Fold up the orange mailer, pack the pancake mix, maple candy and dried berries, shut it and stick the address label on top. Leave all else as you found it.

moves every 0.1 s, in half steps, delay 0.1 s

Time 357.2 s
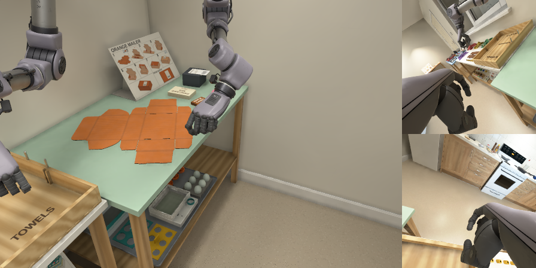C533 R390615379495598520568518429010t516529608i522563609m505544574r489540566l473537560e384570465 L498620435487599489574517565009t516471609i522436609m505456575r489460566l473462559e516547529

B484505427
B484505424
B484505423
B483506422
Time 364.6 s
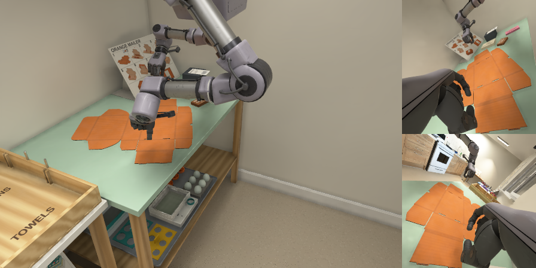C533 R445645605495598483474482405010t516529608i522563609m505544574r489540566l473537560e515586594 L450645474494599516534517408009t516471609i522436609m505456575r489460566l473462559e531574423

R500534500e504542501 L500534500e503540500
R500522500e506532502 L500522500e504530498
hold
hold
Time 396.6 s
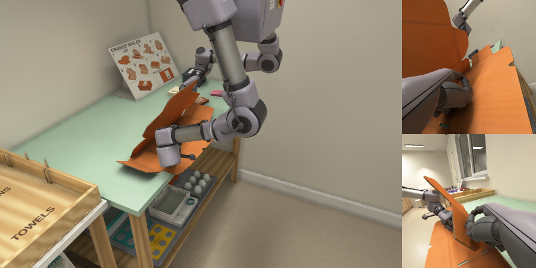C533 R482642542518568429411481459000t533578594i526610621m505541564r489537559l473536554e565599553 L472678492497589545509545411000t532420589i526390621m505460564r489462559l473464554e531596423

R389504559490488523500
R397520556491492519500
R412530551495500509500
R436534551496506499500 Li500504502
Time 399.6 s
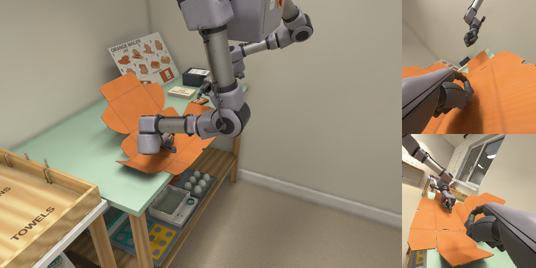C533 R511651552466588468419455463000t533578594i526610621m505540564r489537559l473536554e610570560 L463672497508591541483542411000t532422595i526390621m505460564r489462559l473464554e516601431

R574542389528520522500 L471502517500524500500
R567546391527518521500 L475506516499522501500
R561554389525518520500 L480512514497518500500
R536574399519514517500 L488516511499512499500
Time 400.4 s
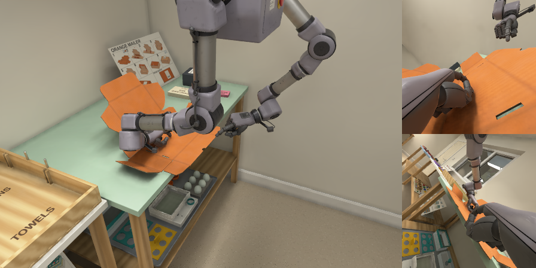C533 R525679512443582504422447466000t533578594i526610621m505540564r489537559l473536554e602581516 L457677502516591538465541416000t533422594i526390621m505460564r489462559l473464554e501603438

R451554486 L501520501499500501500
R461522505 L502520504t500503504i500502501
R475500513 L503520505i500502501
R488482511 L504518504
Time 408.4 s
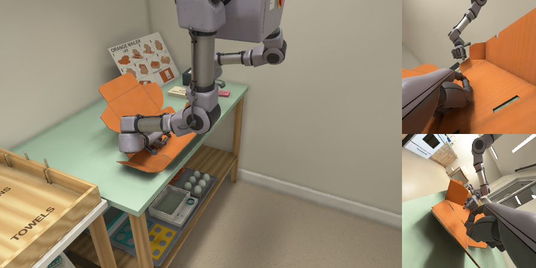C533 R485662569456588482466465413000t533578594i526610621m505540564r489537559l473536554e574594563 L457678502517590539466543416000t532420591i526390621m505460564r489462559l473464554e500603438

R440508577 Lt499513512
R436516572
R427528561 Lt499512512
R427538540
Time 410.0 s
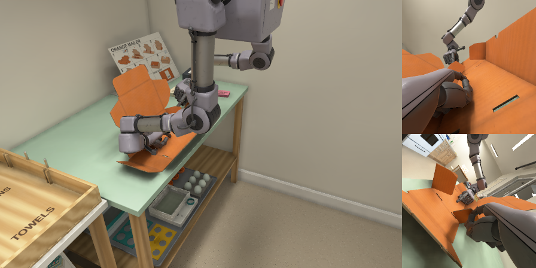C533 R472660563457588482466466412000t533578594i526609622m505540564r489537559l473536554e564599556 L456678502517590539466543416000t532420591i526390621m505460564r489462559l473464554e500603438

R475496467
Ri500503499
R500500500i500501499
Ri500501499
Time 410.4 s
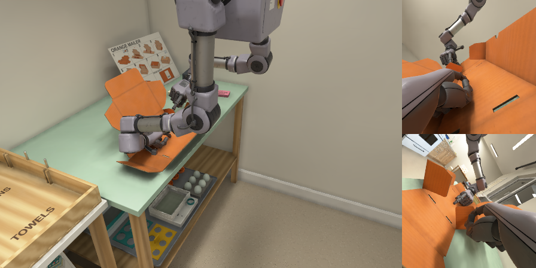C533 R469660559457588482466466412000t533578594i526609622m505540564r489537559l473536554e561600552 L456678502517590539466543416000t532420591i526390621m505460564r489462559l473464554e500603438

R499502499i500503499
R484504488 Li499512504
R465508477
R451514470i500503499
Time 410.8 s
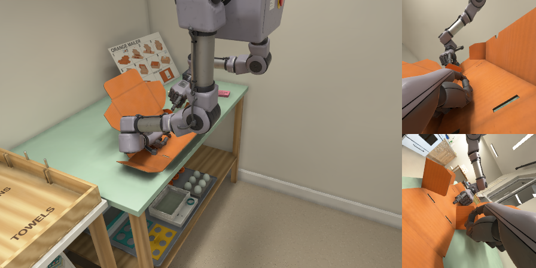C533 R466660557457588482466466412000t533578594i527611621m505540564r489537559l473536554e558601549 L456678502517590539466543416000t532420591i526389621m505460564r489462559l473464554e500603438

R455520476
R459526485i500503499
R464530492
R476520497i500500499
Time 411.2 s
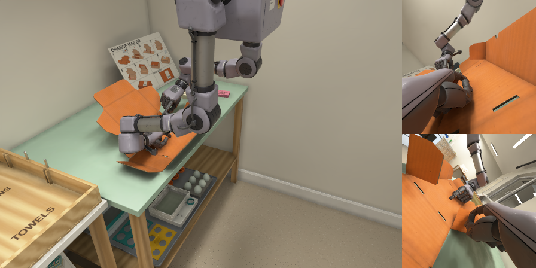C533 R456666553457588482466465412000t533578594i527615620m505540564r489537559l473536554e547602546 L456678502517590539466543416000t532420591i526390621m505460564r489462559l473464554e500603438

R493506499
R519482512 Lt500512513
R544460523i500497501
R559454542i500497501
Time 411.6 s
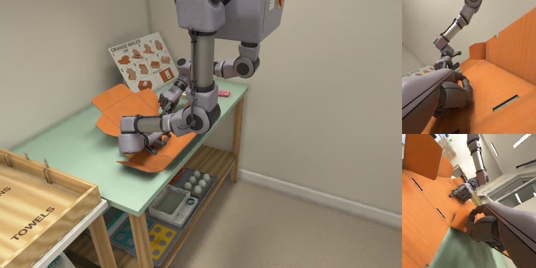C533 R459662555457588482466466412000t533578594i527613620m505540564r489537559l473536554e551602547 L456678502517590539466543416000t533420591i526390621m505460564r489462559l473464554e500603438

R558464552i500496501
R532490555492500491500i500498501
R497518546483500477500
R471534541476498470500 Li499512504
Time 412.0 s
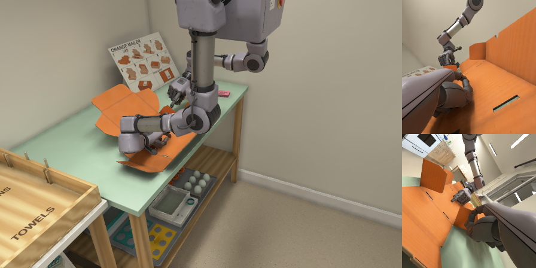C533 R466660565463590478463464414000t533578594i526610621m505540564r489537559l473536554e554600558 L456678502517590539466543416000t533420591i526390621m505460564r489462559l473464554e500603438

R467540537477498469500 Lt499513512
R468546530484500475500
R463556521489500482500 Li499513503
R463548494
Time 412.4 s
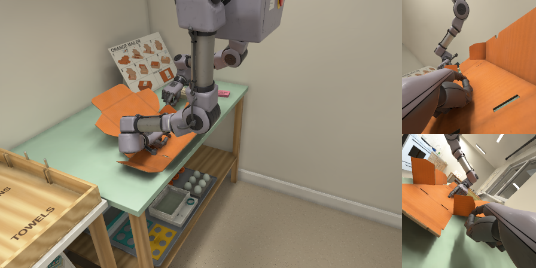C533 R459670571479591465457459419000t533578594i526610621m505540564r489537559l473536554e529595566 L456678502517590539466543416000t532420591i526390621m505460564r489462559l473464554e500603438

R464526460498500496500
R481504449
R502482470
R520468483i500502499
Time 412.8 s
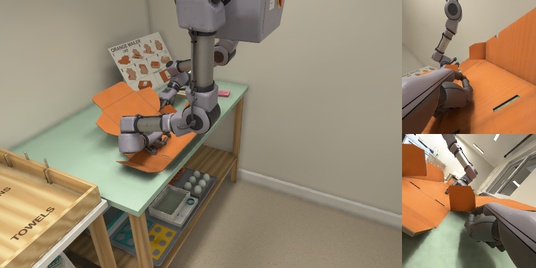C533 R454671564481591464457459420000t533578594i526608622m505540564r489537559l473536554e525596561 L456678502517590539465543416000t532420591i526390621m505460564r489462559l473464554e500603438

R533462484i500503499
R533464481
R529472483i501506498 Li499512504
R526484486
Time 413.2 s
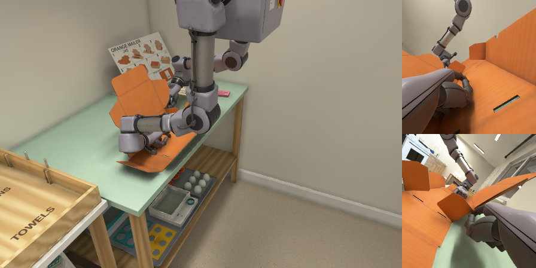C533 R460664561481591465457460419000t533578594i526609622m505540564r489537559l473536554e538599558 L456678502517590539466543416000t532421591i526390621m505460564r489462559l473464554e500603438

R522494490i500504498 Lt499512513
R510498495
R495504503
R485508516
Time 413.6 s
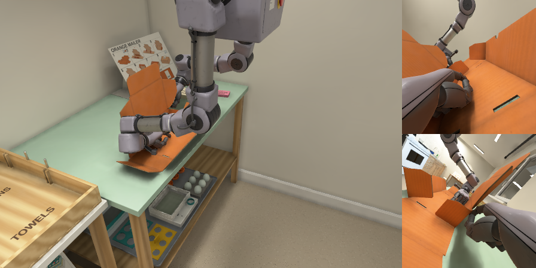C533 R462664560481591464456459420000t533578594i527612620m505540564r489537559l473536554e541600557 L456678502517590539466543416000t532420591i526390621m505460564r489462559l473464554e500603438

R486512533i500500501
R504498546502506489500i500499501 Lt499512512
R528476556502518470500i500497501
R543464554500526460500
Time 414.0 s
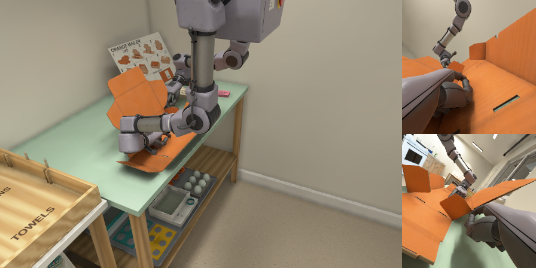C533 R463663569488593466448464422000t533578594i527611621m505540564r489537559l473536554e539598562 L456678502517590539466543416000t532420591i526390621m505460564r489462559l473464554e500603438

R545464545497530458500
R541470529493532459500
R538476515491534462500
R539480508489536464500
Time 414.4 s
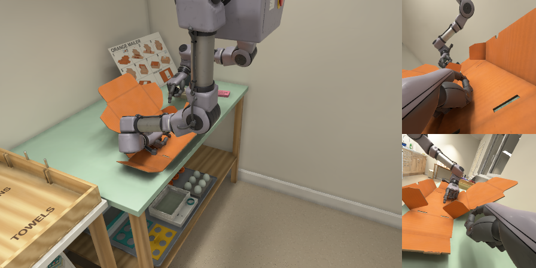C533 R472656576507592463424481438000t533578594i526610621m505540564r489537559l473536554e549597566 L456678502517590539466543416000t532420591i526390621m505460564r489462559l473464554e500603438

R539480505488536465500
R539480505486538464500
R537480506486538464500
R536482505488538465500 Lt499511512
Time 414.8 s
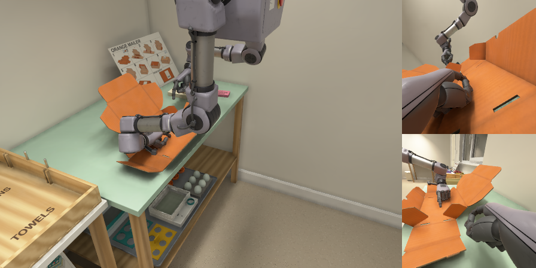C533 R481651577519585451407499462000t533578594i526610621m505540564r489537559l473536554e559595569 L456678502517590539466543416000t532420591i526390621m505460564r489462559l473464554e500603438

R539482505488536465500
R531488504490528472500
R514494502
hold
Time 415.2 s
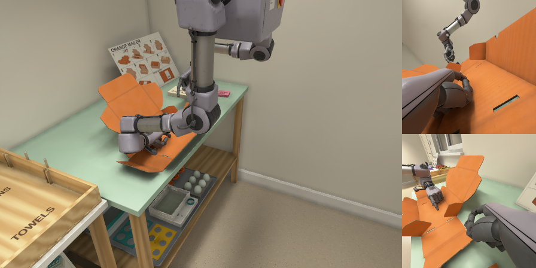C533 R486648577523578442403514480000t533578594i526610621m505540564r489537559l473536554e566592571 L456678502517590539466543416000t532420591i526390621m505460564r489462559l473464554e500603438

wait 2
Rt500497504i500502499m500500501
Rt499476523i501508495m500502516r500499507l500500502
Rt494438534i502516490m500524542r500507532l501499518
Rt486404517i502518487m500564547r497541553l496522546
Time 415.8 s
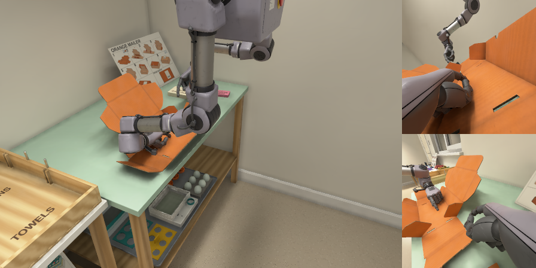C533 R486648577523578442403514480000t532567608i527615618m505540573r489536563l473536556e566592571 L456678502517590539466543416000t532420591i526390621m505460564r489462559l473464554e500603438

Rt484408491i501512490m500588524r493590537l487567542
Rt488442480i501507492m500565503l481589508
Rt494474484
Rt498491493m500512494r499515493
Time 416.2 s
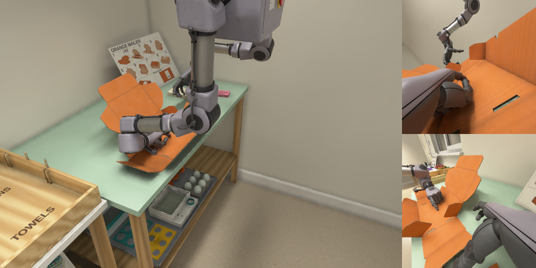C533 R486648577523578442403514480096t516468611i529630606m505625610r482620610l458610597e566592571 L456678502517590539466543416000t532420591i526390621m505460564r489462559l473464554e500603438

Rr499510494l498507492
Ri500501500l499503496
R490508496498496493500
R473516492497490482500l500501498
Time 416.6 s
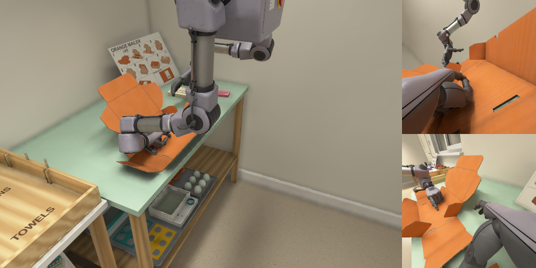C533 R486649577524578442403514479096t515462607i529632604m505633606r481632602l455625582e564593570 L456678502517590539466543416000t532420591i526390621m505460564r489462559l473464554e500603438

R455522484496486475500 Lt500511512i499512503
R454522483494484471500
R455524481494482471500
R455522481495482472500
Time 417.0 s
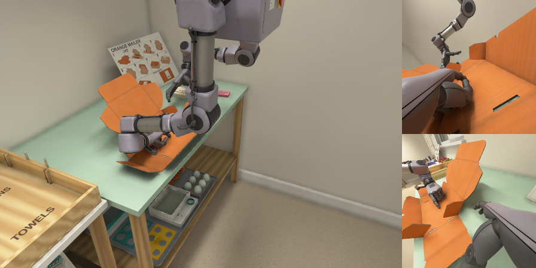C533 R478653574543569442410530469096t515462607i529633604m505633606r481633602l455625581e540597564 L456678502517590539466543416000t533420591i526390621m505460564r489462559l473464554e500603438

R457518470497484476500
R466512457499490486500 Lt499512512
R478510446501494493500
R484506443
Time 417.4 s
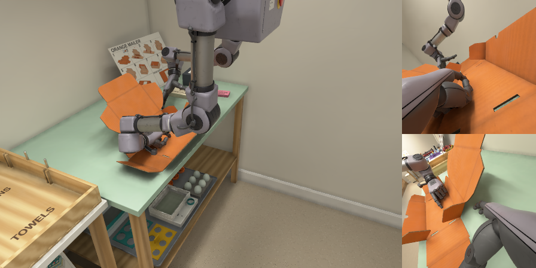C533 R471656567558561445418542460096t515462607i529633604m505633606r481633602l455625581e524596558 L456678502517590539465543416000t533420591i526390621m505460564r489462559l473464554e500603438

R500502446496514499500 Li499512504
R524500449489534498500
R544500456486544498500
R543498458487548499500 Li499513504
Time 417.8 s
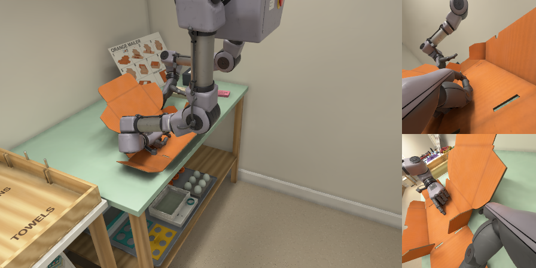C533 R472656556550557435414542470096t515462607i529633604m505633606r481633602l455625581e536601552 L456678502517590539466543416000t532420591i526390621m505460564r489462559l473464554e500603438

R534496461493544502500
R530500463496540504500i500499501
R524508470501532517500i500498501
R516518482509518532500
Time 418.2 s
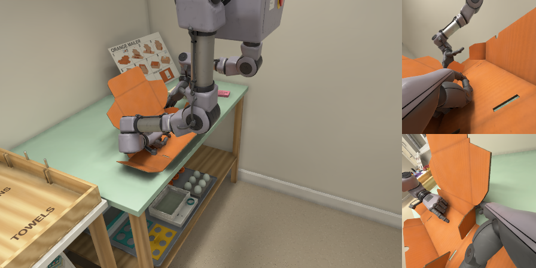C533 R477656547527555421408538496096t515462607i529634603m505633606r481633602l455625581e557602545 L456678502517590539466543416000t532420591i526390621m505460564r489462559l473464554e500603438

R507526493515508540500
R504528496518504543500 Lt499513512
R507530495518504543500i500499502
R507530495518504543500
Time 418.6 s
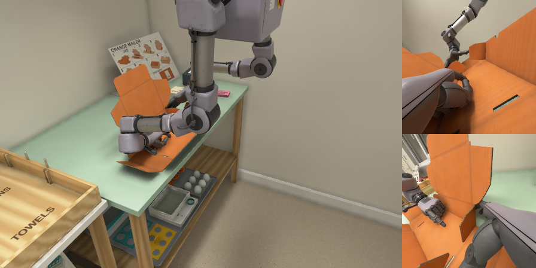C533 R478661546504568427401511504096t515462607i529632604m505633606r481633602l455625581e567600542 L456678502517590539466543416000t532420591i526390621m505460564r489462559l473464554e500603438

R505528497515502537500
R507526498509502532500i500498501
R507522498504502525500 L511492491497498503500
R506520500501500523500 L522442487497492503500
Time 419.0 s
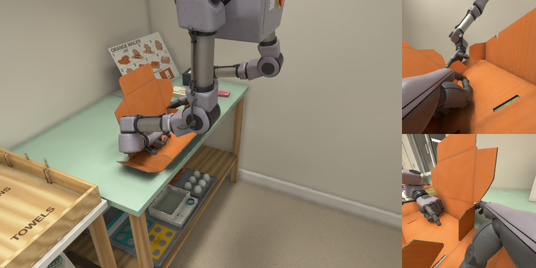C533 R478666545485572433401485506096t515462607i529632605m505633606r481633602l455625581e572599542 L456677502517590539466543416000t532421591i526391622m505460564r489462559l473464554e501603437

R504514498501500517500 L541408478507480498500t500509509
L558398471521466492500t501496498i501495499
L574416464530458487500t501491493i501491497
Ri500500499 L587432462536454486500i501490497
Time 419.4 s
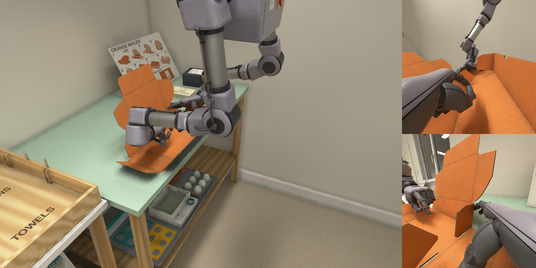C533 R478668546478571433403476507096t517462606i529631605m505633606r481633602l455625581e572599544 L465660498512587549482550415000t532430601i526399624m505460564r489462559l473464554e524599424

Rt498500500 L603458468542456492500t500494495i501493498
Ri500501499 L617488470542458497500
Rt497500500 L631512472544458499500
R501502499 L637524475544458502500
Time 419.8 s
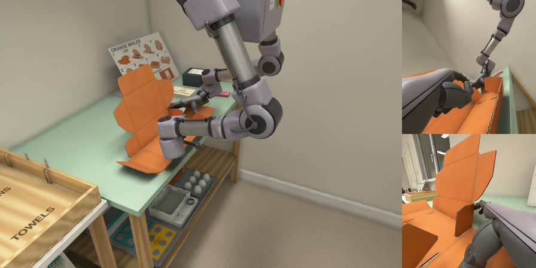C533 R478668546478571433403477507096t517462607i529632604m505633606r481633602l455625581e572599544 L487652492497569572509572431000t532422595i526390622m505460564r489462559l473464554e544586409

L614540483537464503500
Rt497500500i500500501 L583566496527474503500
L548582513514486502500
L520586526
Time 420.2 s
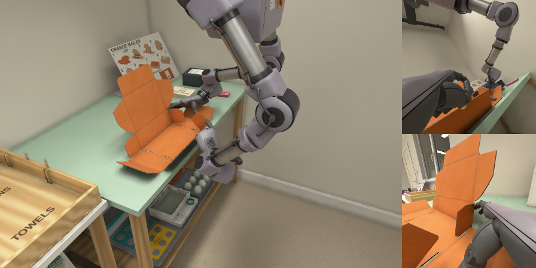C533 R478668546478571433403477507096t516462607i529633604m505633606r481633602l455625581e572599543 L507662491478551583520586453000t532422595i526390622m505460564r489462559l473464554e543589415

L499570534501498501500
Rt496500500 L480544541500498500500
Rt496500499 L472524544499496501500
Ri500499500 L469516544497496500500
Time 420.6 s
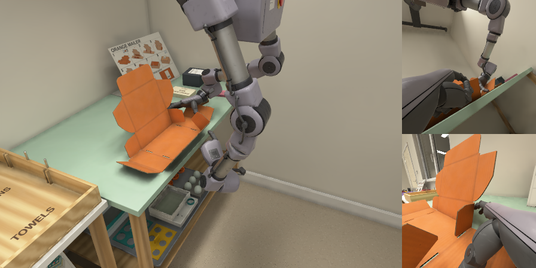C533 R478668546478572434403477507096t516462607i529633604m505633606r481633602l455625581e572599543 L506674498475549584521587455000t532422595i526390622m505460564r489462559l473464554e530597425

L470506543497496500500
L475492534
L480484528i500498499
L482484524500500500500i500498499
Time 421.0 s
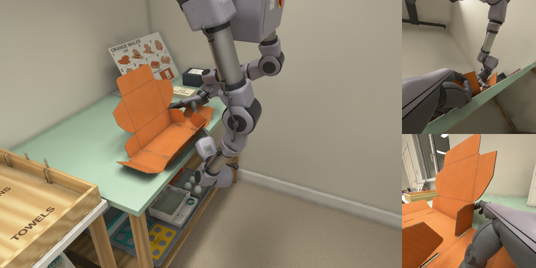C533 R478668545478571433403477507096t516462606i529632604m505633606r481633602l455625581e572599543 L500674506473550582521586455000t532422595i526391622m505460564r489462559l473464554e530597429

Ri500499501 L478488518
Rt496500500 L475492513i500499499
R502494494497502492500 L481494510
R505480486491510474500 L489496506
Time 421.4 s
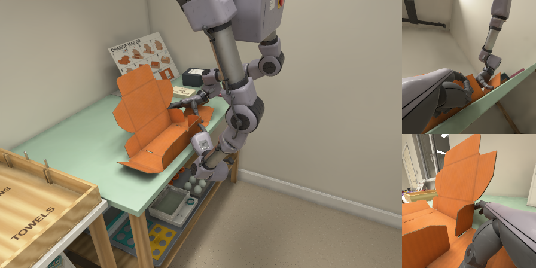C533 R478668546479571433403477507096t515462607i529632604m505633606r481633602l455625581e572599543 L496672509473550582521587455000t532422595i526390621m505460564r489462559l473464554e530597429

R509470478488516460500 L495500503
R507468477486522456500t502499499
R504466477484526454500t503499499
R501468477483530459500
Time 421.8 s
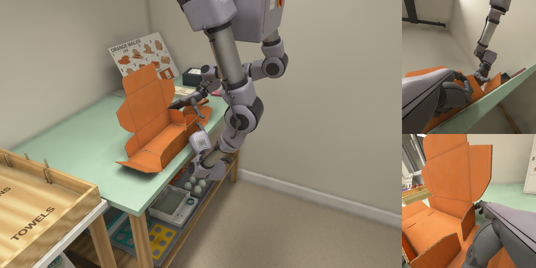C533 R480662541490569429402507521096t513463607i529633604m505633606r481633602l455625581e574599532 L495672510473550583521587455000t532422595i527390621m505460564r489462559l473464554e530597430

R503472473484536467500 L500500500
R501480469483540480500
R498494469487536494500i500498502
R498510475494530510500
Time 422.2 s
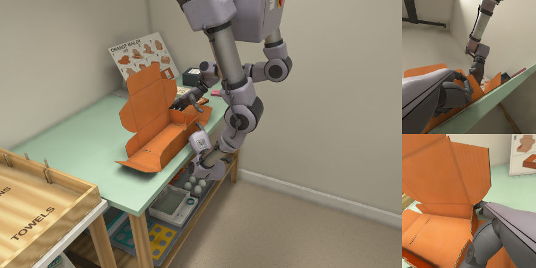C533 R480657536484563424415530543096t515463607i529633604m505633606r481633602l455625581e575597519 L495672510473550582521587455000t532422595i526390621m505460564r489462559l473464554e530597430

R498514485499518513500i500497502
R501510493501508508500
hold
hold
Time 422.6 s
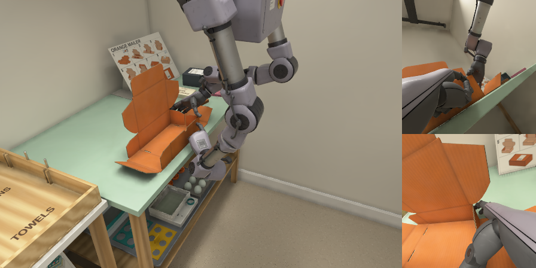C533 R479659533471560426418525552096t515463607i529632604m505633606r481633602l455625581e577596515 L495672510473550583521587455000t532422595i527389621m505460564r489462559l473464554e530597430

Li500500501
R500504500
R500510500
R500514500 Li500499499
